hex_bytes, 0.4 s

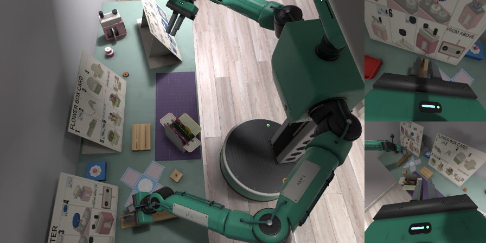R -60 739 769, -46 62 -63, -81 0 59, 13. L -241 1072 135, -73 66 -18, -21 4 98, 24. Base. Camera 1989, -2 89 45, 100 2 0

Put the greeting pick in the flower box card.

800800800800800800E0E7FA7FA803800800800FF3800800800
